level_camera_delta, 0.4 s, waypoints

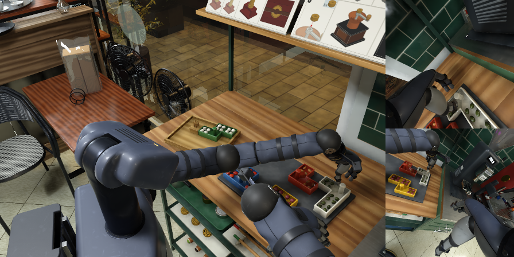R 189 671 437, 0 100 0, 95 0 31, 96, tips 15 -12 123, 21 106 124, 4 106 125, -13 107 122, -28 104 102. L 459 822 762, -1 100 1, -91 0 -41, 30, tips 15 -24 124, 24 -69 126, 6 -70 125, -10 -40 66, -22 -39 59. Base. Camera 1761, -4 60 80, 100 7 0

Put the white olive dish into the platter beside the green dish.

R500500501 L502502499500500499500t500500500m500500500r500500500l500500500 B500500500
